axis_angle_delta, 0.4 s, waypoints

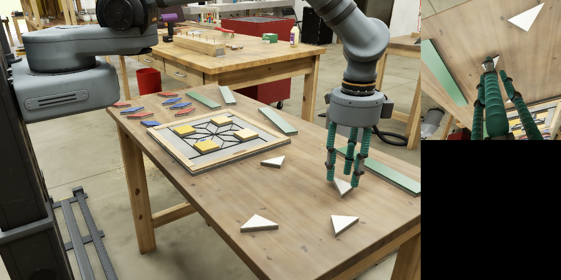R 561 -368 43, 0 0 -100, -90 -43 1, 45. Base. Camera -17 -776 451, 44 79 -43, 86 -50 -4

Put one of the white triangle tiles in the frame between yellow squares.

position: 0.4 -0.2 -1.6
